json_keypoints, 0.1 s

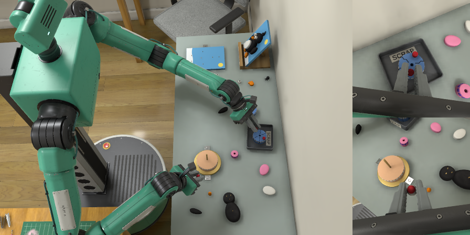R 512 -267 141, 50 43 -75, 66 -75 0, 17. L 752 -24 67, 54 -44 -72, -63 -78 0, 12. Base. Camera 597 -815 1521, -11 50 -86, 99 2 -11
{"right": {"points": [452.2, -318.6, 231.3, 499.9, -252.4, 141.3, 524.5, -280.7, 141.4]}, "left": {"points": [687.8, 28.5, 153.3, 742.4, -36.7, 67.1, 762.4, -12.0, 66.9]}, "base": [0.0, 0.0, 0.000]}

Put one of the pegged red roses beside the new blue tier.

{"right": {"points": [452.0, -318.2, 231.6, 505.4, -258.8, 141.5, 518.6, -273.9, 141.6]}, "left": {"points": [681.5, 40.0, 170.3, 737.0, -23.9, 83.9, 755.8, -0.2, 83.8]}, "base": [-0.1, 0.0, 0.000]}
